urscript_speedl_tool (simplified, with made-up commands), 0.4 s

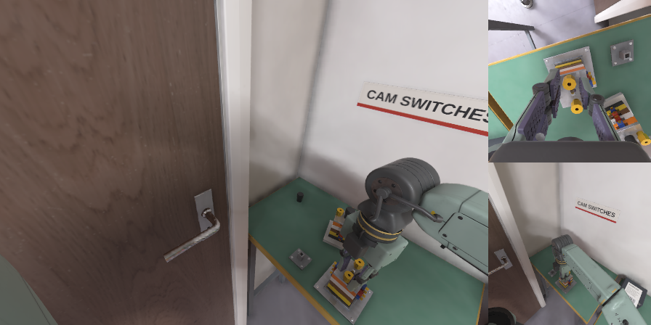R 231 433 229, 0 100 0, -39 0 92, 27. Base. Camera 548, 0 55 84, 100 0 0

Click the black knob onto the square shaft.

speedl(in_tool([-0.044, 0.115, -0.052, 0.02, 0.01, -0.01]), a=5)
rq_move(173)
set_base([0.000, 0.000, 0.000])
